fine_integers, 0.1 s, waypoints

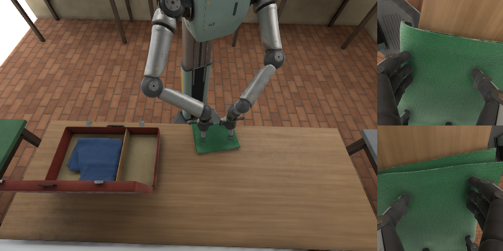R 389 -187 24, -4 1 -100, -93 37 5, 94, tips 0 -59 145, 23 52 147, 0 52 147, -23 52 147. L 440 -36 24, -5 2 -100, 98 -18 -5, 96, tips 0 60 145, 23 -54 147, 0 -54 147, -23 -54 147. Base. Camera 899 -513 1100, -47 21 -86, 40 92 1
38926,-18689,2384,17455,-25765,-583,9355,0,-5886,14465,2303,5232,14698,0,5239,14699,-2303,5231,14664,44045,-3562,2367,-23839,-19804,372,9634,0,6049,14454,2303,-5365,14666,0,-5355,14665,-2303,-5409,14684,0,0,0

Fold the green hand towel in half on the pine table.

38820,-18705,2215,17423,-25727,-646,10318,0,-6554,14367,2303,5952,14600,0,5781,14601,-2303,5741,14665,43844,-3433,2182,-23693,-19692,448,10609,0,6738,14356,2303,-5921,14668,0,-5896,14666,-2303,-5838,14687,35,5,3
